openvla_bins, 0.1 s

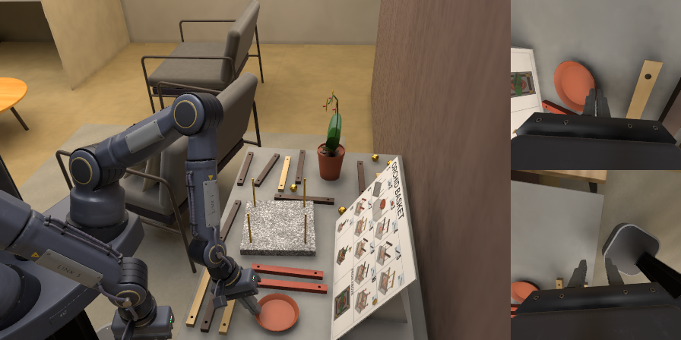R -216 383 895, 6 81 59, -100 6 2, 34. L -1 352 1070, 49 74 46, -86 31 41, 3. Base. Camera 937, -6 -80 -59

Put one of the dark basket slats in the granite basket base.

128 128 128 128 128 128 80 128 124 125 128 128 128 0 128 128 128
